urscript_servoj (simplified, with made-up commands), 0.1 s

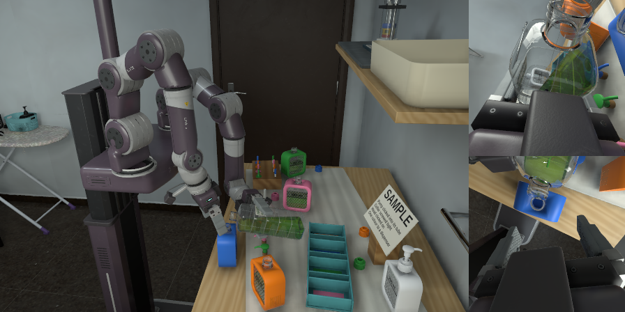R joints 21 1 51 124 -69 -15 12, 300 -223 164, 23 17 -96, 60 -80 0, 94. L joints -35 61 40 81 -22 -86 -80, 440 -185 141, 53 -84 -9, -20 -2 -98, 72. Torso joints 843. Base. Camera 518 -1069 742, -16 90 -40, 99 17 -3
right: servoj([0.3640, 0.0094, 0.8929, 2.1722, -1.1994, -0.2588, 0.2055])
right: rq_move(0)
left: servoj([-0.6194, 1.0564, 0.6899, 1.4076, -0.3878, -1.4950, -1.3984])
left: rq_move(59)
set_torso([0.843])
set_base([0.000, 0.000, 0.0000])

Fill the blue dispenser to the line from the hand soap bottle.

right: servoj([0.6043, 0.1780, 0.9047, 2.1212, -1.4047, -0.5067, 0.0900])
left: servoj([-0.6199, 1.0559, 0.6908, 1.4074, -0.3873, -1.4985, -1.4035])
left: rq_move(83)
set_base([0.000, 0.000, 0.0001])
